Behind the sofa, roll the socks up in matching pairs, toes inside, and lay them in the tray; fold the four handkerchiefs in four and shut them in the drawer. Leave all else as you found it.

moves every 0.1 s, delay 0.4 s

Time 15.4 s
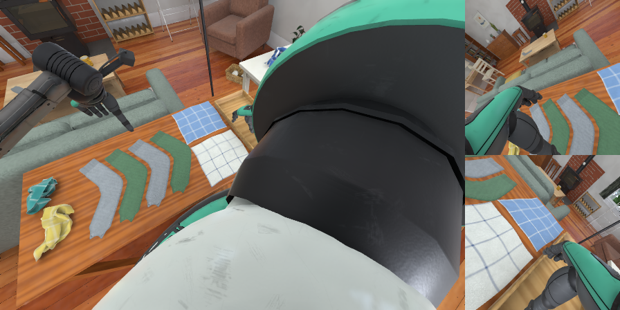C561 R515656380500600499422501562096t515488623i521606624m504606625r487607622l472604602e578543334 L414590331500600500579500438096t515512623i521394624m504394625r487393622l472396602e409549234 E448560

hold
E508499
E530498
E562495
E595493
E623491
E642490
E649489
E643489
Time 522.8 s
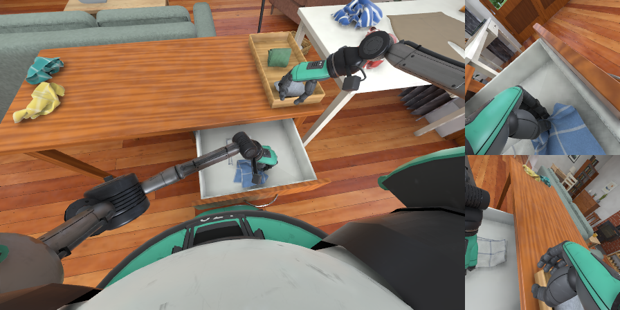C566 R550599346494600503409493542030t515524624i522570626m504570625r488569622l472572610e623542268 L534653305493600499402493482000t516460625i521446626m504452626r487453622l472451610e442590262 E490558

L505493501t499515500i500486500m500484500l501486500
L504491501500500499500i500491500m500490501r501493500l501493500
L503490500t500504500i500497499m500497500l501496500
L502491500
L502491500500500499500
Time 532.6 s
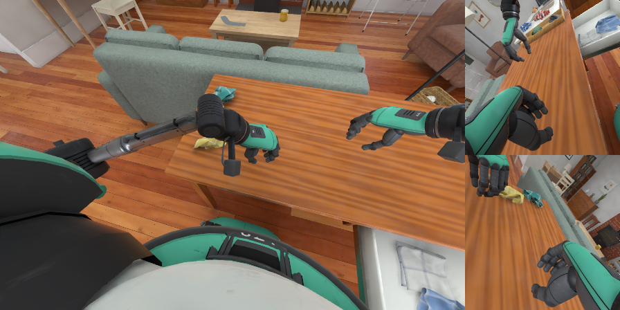C561 R587597312496600507442492581030t515524624i522570626m504570625r488569622l472572610e627541210 L516602303506600501403506478024t515473624i521434625m504434625r488434622l473431610e409576286 E515554

hold
L500500501500499500500
hold
hold
B499500500
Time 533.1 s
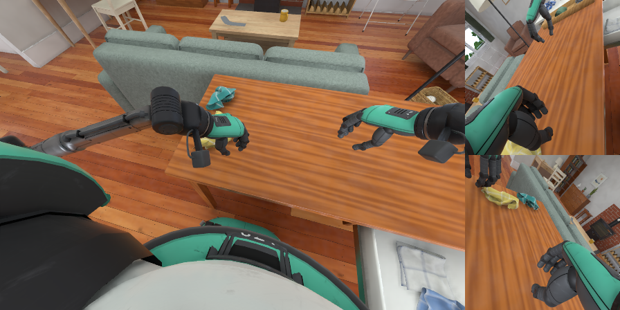C561 R578593310496600508450491586030t515524624i522570626m504570625r488569622l472572610e627540209 L498598308505600502411505455024t515473624i521434625m504434625r488434622l473431610e392564279 E515554

B491500500
B476500500
R499498497 B461500501
B451500501
B448501501
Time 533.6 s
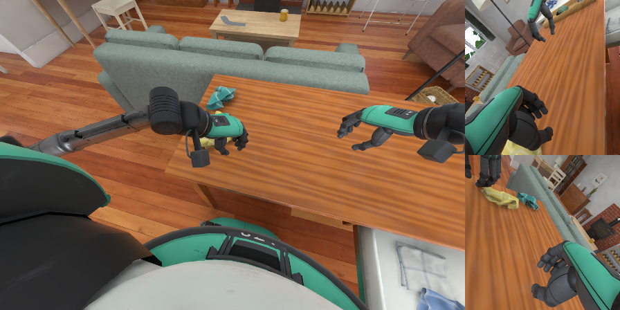C561 R578593310495600507450491586030t515524624i522570626m504570625r488569622l472572610e627540209 L498598308505600502411505454024t515473624i521434625m504434625r488434622l473431610e392564278 E515554

B453501501
B464500500
B480500500
hold
hold
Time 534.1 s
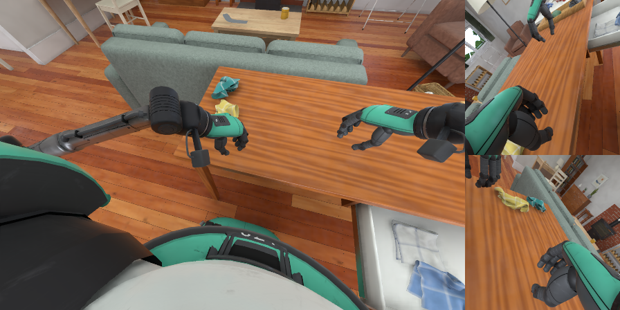C561 R578592310495600508450491586030t515524624i522570626m504570625r488569622l472572610e627540210 L498598308505600502411505455024t515473624i521434625m504434625r488434622l473431610e392564279 E515554

hold
L500499499
hold
hold
hold
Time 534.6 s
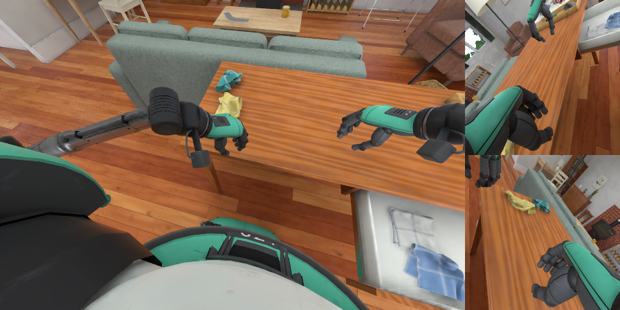C561 R578593310495600508450491586030t515524624i522570626m504570625r488569622l472572610e627540210 L498598308505600502411505455024t515473624i521434625m504434625r488434622l473431610e392564279 E515554

R500500502 L498500503500499500500
R498500505500499500500 L489500514500494500500
R495499510500498500500 L480500527500489500500
R493500512500497500500 L475501533500487500500
R493500513500497500500 L474501534500486500500
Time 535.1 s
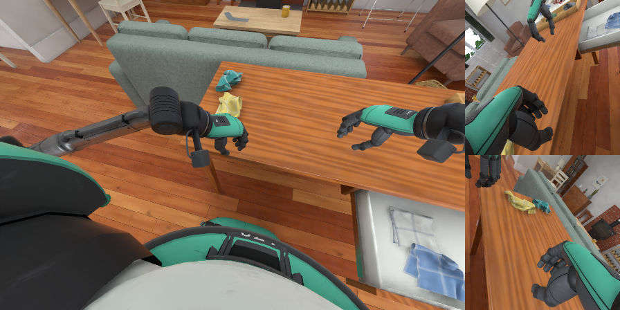C561 R578593310495600508450491586030t515524624i522570626m504570625r488569622l472572610e627540209 L498598308505600502411505455024t515473624i521434625m504434625r488434622l473431610e392564278 E515554

R493500513500497500500 L475502533500486500500
R492500512500497500500 L476501532500486501500
R491500512500497500500 L476502530500486501500
R491501512500497500500 L476502529500486500500
R490501512501497500500 L476504528501485500500
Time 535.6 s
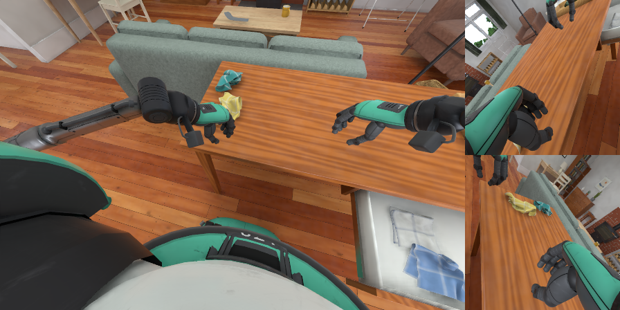C561 R575593315495600507447491584030t515524624i522570626m504570625r488569622l472572610e626546215 L488598321505600503421505439024t515473624i521434625m504434625r488434622l473431610e387557276 E515554

R489501511501496500500 L476505528501485500500
R488503511501496500500 L477508527500485500500
R488504511501496500500 L478509526500485501500
R487505511501496500500 L478511525500484501500
R487504510501497501500 L480511523501485500500
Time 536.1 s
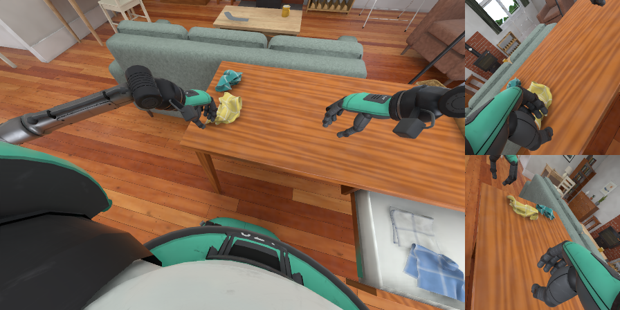C561 R570593321494600507442491581030t515524624i522570626m504570625r488569622l472572610e624553223 L475600337503600504439505421024t515473624i521434625m504434625r488434622l473431610e384552274 E515554

R491502507 L487507514501491500500
R497500502500499500500
hold
hold
R500500500
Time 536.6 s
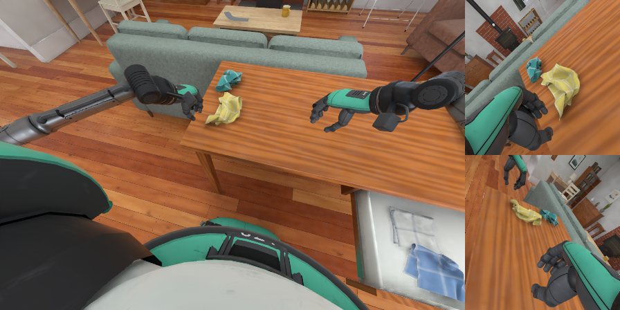C561 R563595327493599508436490576030t515524624i522570626m504570625r488569622l472572610e620559231 L463605350502600504464505407024t515473624i521434625m504434625r488434622l473431610e385554274 E515554

hold
L501500500500498500500t500505500i500495500m500495500r500495500l500495500
L503500501500494500500
L505500502499491500500
L506501502499490500500
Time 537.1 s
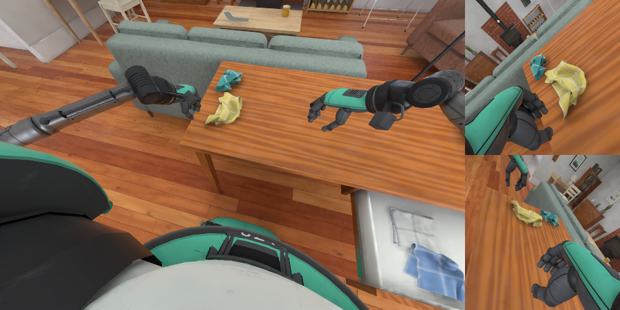C561 R563596328493599507436490576030t515524624i522570626m504570625r488569622l472572610e620559232 L462606352502600505466505406024t515473624i521434625m504434625r488434622l473431610e385555274 E515554

L506501502500490501500
L506501502500490501500
L505501501500490500500
L505502501500490500500
L505502502500490500500
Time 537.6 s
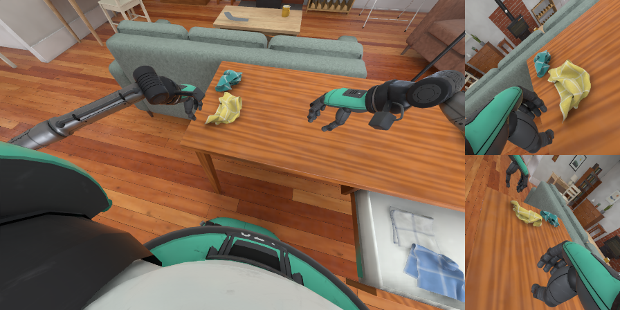C561 R563596328493599507436490576030t515524624i522570626m504570625r488569622l472572610e620559232 L464606352501600504479504402034t515477624i521429625m504429625r488429622l473427610e388560275 E515554

L505502502500490500500
L505503501500490500500
L505503501500490500500
L504504501500491501500
L504504501500491501500
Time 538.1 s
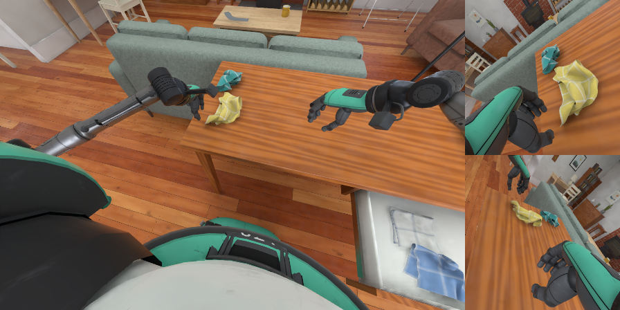C561 R563596328493599507436490576030t515524624i522570626m504570625r488569622l472572610e620559232 L466607353501600504495504400034t515478624i521429625m504429625r488429622l473427610e394567278 E515554

L504505501499492500500
L503504501500493500500
L502505501500493500500
L503505501500493500500
L502505500500494500500
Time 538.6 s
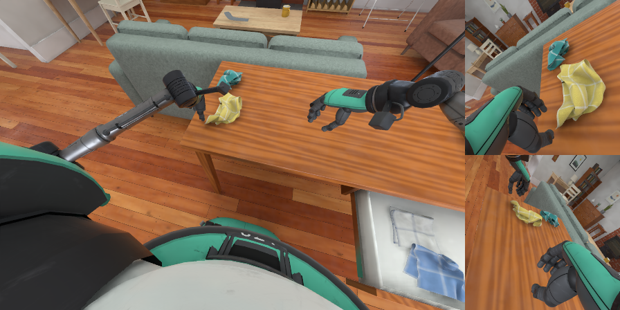C561 R563596328493599507436490576030t515524624i522570626m504570625r488569622l472572610e620559232 L469609354499600504515504401034t515478624i521429625m504429625r488429622l473427610e400573281 E515554

L502505500
L500506500500498500500
L500506500500498500500
L501506500500498500500
L501505500500498500500
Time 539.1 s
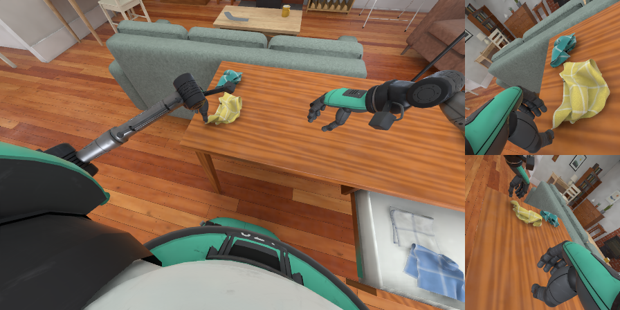C561 R563596328493599507436490576030t515524624i522570626m504570625r488569622l472572610e620559232 L470611354499600503525504403034t515478624i521429625m504429625r488429622l473427610e405577282 E515554

L501505500500498500500e502500502
L501505500500497500500
L500505500
L501506500500498500500
L501506500500498500500
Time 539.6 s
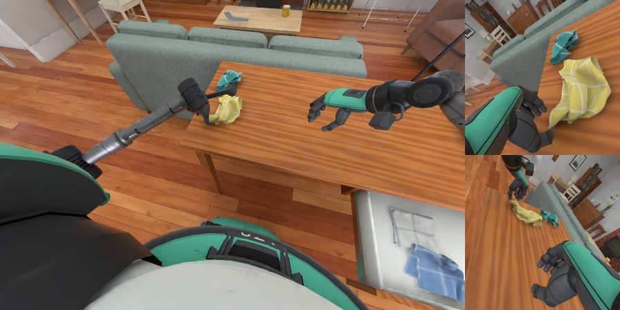C561 R563596328493599507436490576030t515524624i522570626m504570625r488569622l472572610e620559232 L470615354499600503529503404034t515478624i521429625m504429625r488429622l473427610e407578282 E515554

L501505500500498500500
L500505500500498500500
L500506500500498500500
L501506500500498500500
hold
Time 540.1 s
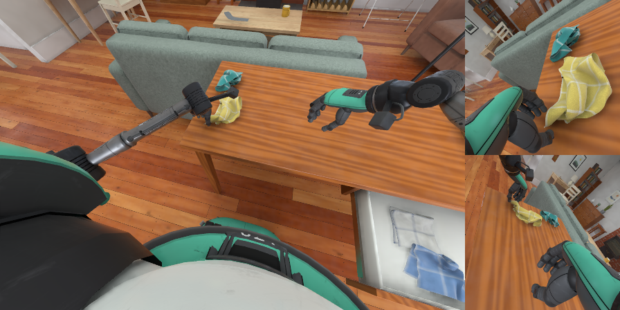C561 R563596328493599507436490576030t515524624i522570626m504570625r488569622l472572610e620559232 L471618355499600503533503406034t515478624i521429625m504429625r488429622l473427610e408579282 E515554

hold
hold
Lt500496500i500504500m500505500r500506500l500504500
hold
Lt500496500i500504500m500505500r500506500
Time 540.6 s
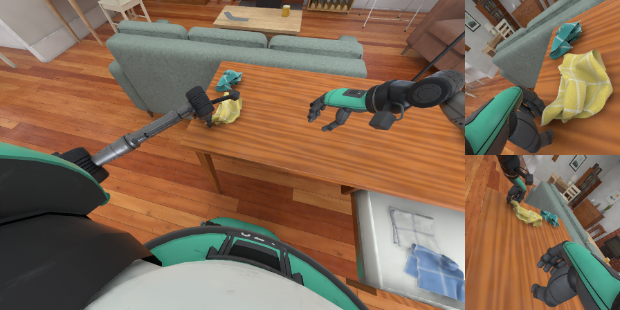C561 R563596328493599507436490576030t515524624i522570626m504570625r488569622l472572610e620559232 L471621355499600503536503407034t515478624i521429625m504429625r488429622l473427610e409581282 E515554

Lt500497500i500504500m500505500r500506500l500505500
Lt500497500i500504500m500505500r500506500l500505500
Lt500497500i500504500m500505500r500506500l500506500
Lt500497500i500504500m500505500r500506500l500506499
Lt500496500i500504500m500505500r500506500l500506499
Li500504500m500505500r500506500l500506500
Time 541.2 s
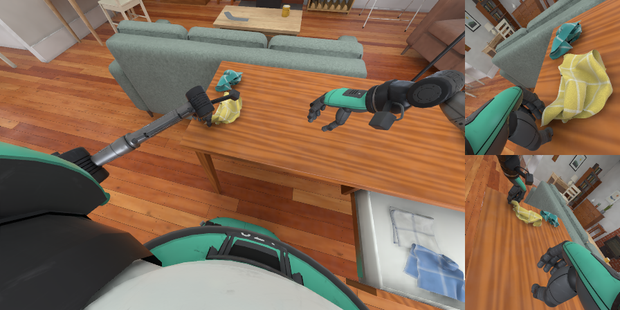C561 R563596328493599507436490576030t515524624i522570626m504570625r488569622l472572610e620559232 L471620355499600503536503407023t515473624i521434625m504436625r488437622l472432610e409581282 E515554

Lt500496500i500505500m500505500r500506499
Lt499496500i500505500m500505500l500505500
Lt499496500i500505500m500505500l500505500
Lt500496500i500505500m500505500r500505500l500506500
Lt500496500i500505500m500505500l500505500
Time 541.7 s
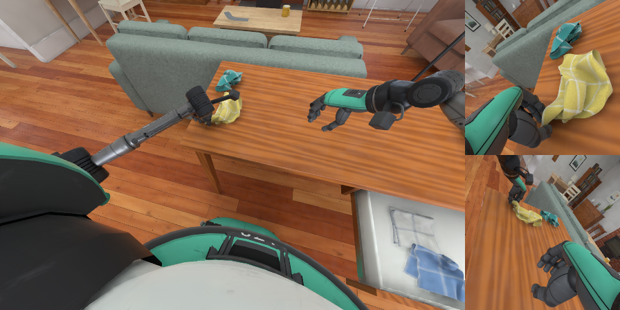C561 R563596328493599507436490576030t515524624i522570626m504570625r488569622l472572610e620559232 L471620355499600503536503407011t516468624i521440625m504443625r488446622l472441609e409581282 E515554

Lt500496500i500505500m500505500l501504500
Lt500495500i500506499
Lt500494500
Lt500492499i500505498
Lt501490497i499506498m500504498
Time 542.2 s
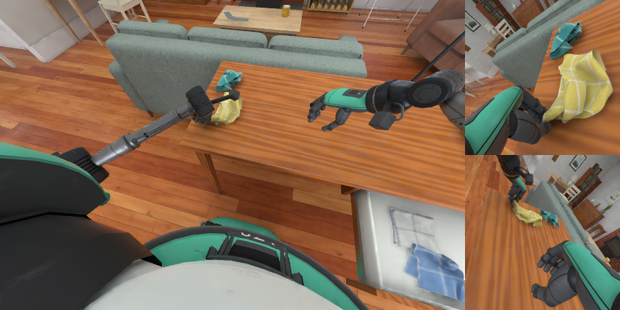C561 R563596328493599507436490576030t515524624i522570626m504570625r488569622l472572610e620559232 L471620355499600503536503407000t515463624i521447626m504450626r488452622l472448609e409581282 E515554

Lt502483494i499510496m501506497
Lt503477491i498514495m501508496
hold
hold
hold
hold
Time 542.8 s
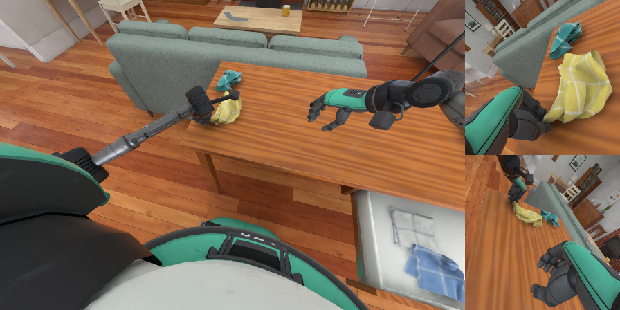C561 R563596328493599507436490576030t515524624i522570626m504570625r488569622l472572610e620559232 L471620355499600503536503407000t514463625i521449626m504452626r488453621l473451609e409581282 E515554

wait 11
L501493500500501500500
L502485500501502501500
L502481500501503501500
L502482500501504500500
L502482500501504500500
L503482500501503500500
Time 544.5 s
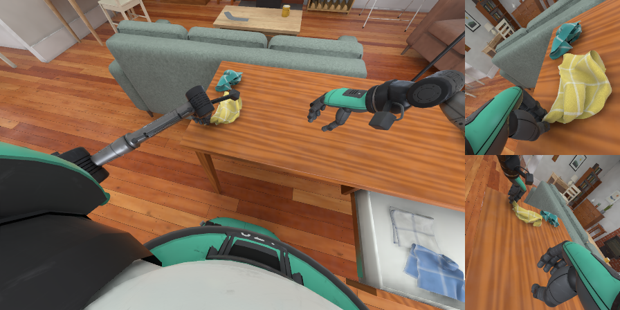C561 R563596328493599507436490576030t515524624i522570626m504570625r488569622l472572610e620559232 L471620355499600503536503407000t513461625i521449626m504453626r488453621l473451609e409580282 E515554

L502482500501503501500
L502483500501503501500
L501489500501502500500
hold
hold
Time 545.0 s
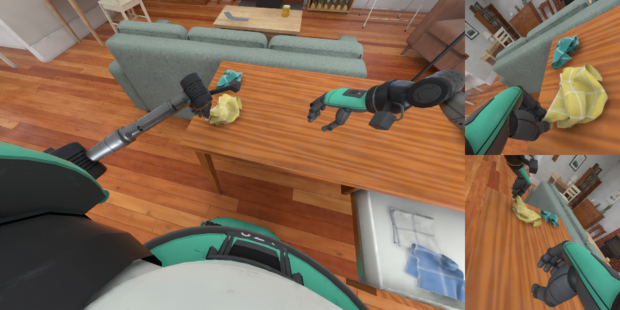C561 R563596328493599507436490576030t515524624i522570626m504570625r488569622l472572610e620559232 L473610355498600505530506405000t513461625i521449626m504453626r488453621l473451609e409578284 E515554

hold
hold
hold
R503498501501507502500t500497500i499502499m500503500r500503500l500503500 L505489501502503500500
R506496503501513505500 L510479502503507500500e501493508
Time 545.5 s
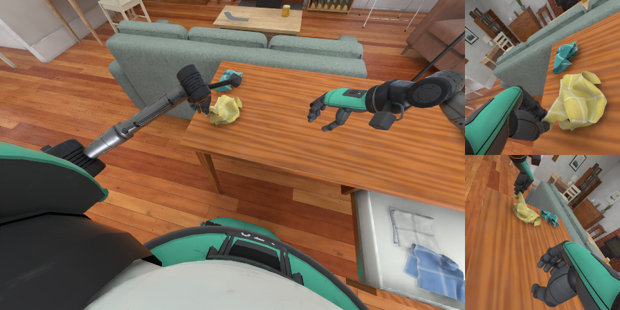C561 R563596328493599507436490576030t515524624i522570626m504570625r488569622l472572610e620559232 L473605355498600507527507404000t513461625i521449626m504453626r488453621l473451609e408577285 E515554

R506495504501516506500 L512474503504508501500e501492510
R505495505501516506500i500501500 L512474503504508501500
R505495505501516506500 L513474503504508500500
R504496505501516505500 L512475503505508500500
R503496504501516505500 L512475503505508500500
R503495504501515506500 L513475503504508500500
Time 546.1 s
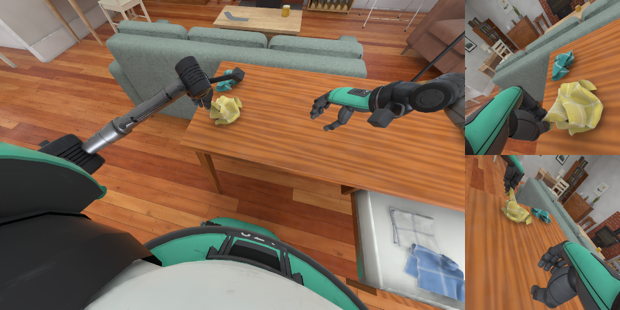C561 R564594329489599510449486585035t515522624i521571625m504572625r488572622l472574610e621559229 L476598356498599511520511403000t513461625i521449626m504453626r488453621l473451609e409575288 E515554

R503496504501515506500 L513475503504507500500
R502496504501516505500 L513475504504507500500
R501495504501515506500 L513475504505508500500
R501495504502514508500 L513475504505509500500
R501496504503513510500 L514474503505509499500
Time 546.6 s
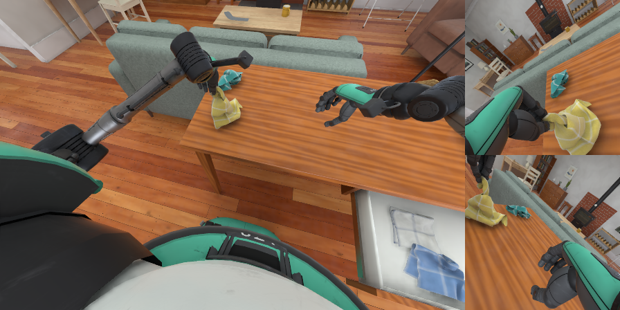C561 R566592332482597515477481595036t515521624i521572625m504573625r488572622l472575610e621559227 L483585358500598518505518402000t513461625i521449626m504453626r488453621l473451609e411573292 E515554

R501496504503512511500 L515474504506509498500e505491508
R500496505504511512500 L516474504506509498500e505491508
R498495505504511512500 L516474504506509499500e506492509
R497496504504511512500 L516474504506509499500e507493508
R496496504504511512500 L516475504506509498500
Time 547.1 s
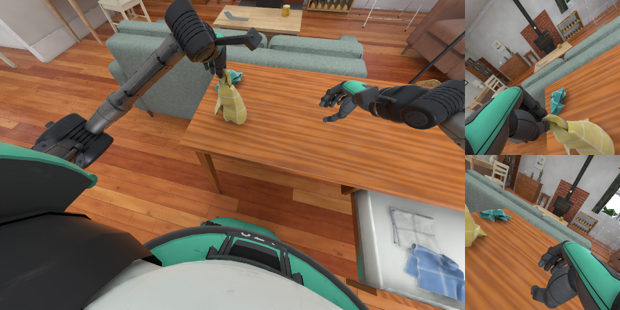C561 R567589334474594524507477597036t515521624i521572625m504573625r488572622l472575610e620562225 L491571360503596527491527404000t513461625i521450626m504453626r488453621l473451609e415570297 E515554

R496496505504511512500 L515475504506509498500
R495498504504511512500 L514476504506509498500
R495497504504511511500e491515498 L512477505506509498500
R495498503504511511500 L511479505505508498500
R494498503504511512500 L511481504504506498500
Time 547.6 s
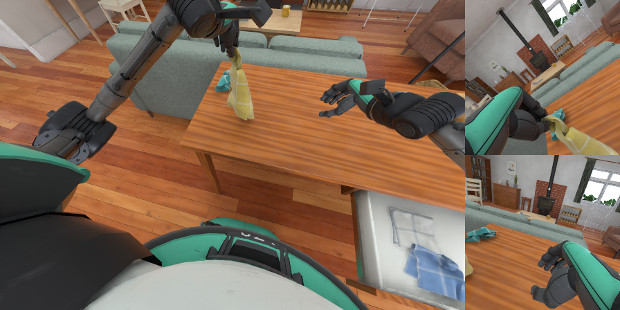C561 R566587338460584537532475591036t515521624i521572625m504573625r488572622l472575610e618567223 L500558363510593536476537410000t513461625i521450626m504453626r488453621l473451609e418566301 E515554

R493499503504511512500 L510481505503504498500
R493498504504511512500 L509482505503503499500
R493498504504511512500 L509482504503503499500
R492498503504512512500 L509483504503503499500
R491499503504512512500 L508483504503503498500
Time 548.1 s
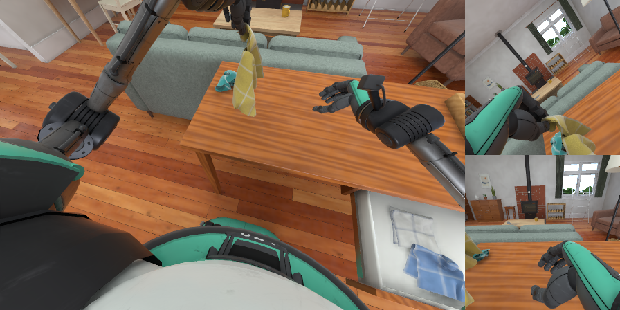C561 R563585340452571552555478581036t515521624i521572625m504573625r488572622l472575610e612576221 L507546366519589542465546419000t513461625i521450626m504453626r488453621l473451609e421563304 E515554

R490499503504511512500e474521502 L507485504502503498500
R490499503504511512500e473519502 L506486504502503499500
R489499503504511512500e470519502 L506487505503503499500
R489500503504510511500 L505487504503503498500
R493500502503507507500 L503493502502502499500
